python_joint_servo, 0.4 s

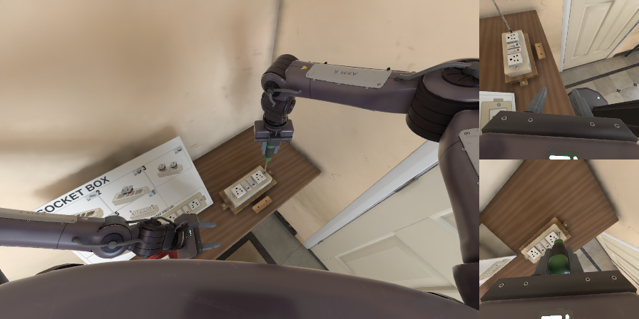R joints 92 14 -110 72 -72 7 143, 542 -65 203, 0 0 -100, 12 -99 0, 29. L joints 61 68 -127 126 3 -15 -141, 275 96 112, 25 -62 -74, -94 -34 -4, 49. Torso joints 922. Base. Head 4 57. Camera 125 6 770, 55 4 -84, 7 -100 0
right.servo_j([1.599, 0.237, -1.921, 1.257, -1.255, 0.129, 2.488])
right.gripper.move(0.029)
left.servo_j([1.057, 1.185, -2.220, 2.201, 0.054, -0.269, -2.461])
left.gripper.move(0.049)
torso.move(0.922)
base.move(0.000, 0.000, 0.000)
head.move(0.070, 0.987)

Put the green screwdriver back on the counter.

right.servo_j([1.618, 0.256, -1.911, 1.285, -1.258, 0.146, 2.436])
right.gripper.move(0.000)
left.servo_j([1.056, 1.186, -2.220, 2.203, 0.055, -0.271, -2.463])
